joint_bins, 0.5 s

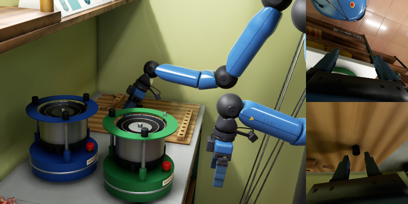R joints 15 18 76 14 -69 -30, 637 -313 53, 47 11 -87, -22 97 0, 40. L joints 6 -25 135 0 -106 -6, 281 235 100, 6 0 -100, 0 100 0, 94. Torso joints 731. Base. Camera 429 1271 719, 5 -93 -36, -100 -8 5

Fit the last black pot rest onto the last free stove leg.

128 129 112 130 142 124 109 128 128 128 128 128 128 255 128 128 128 128
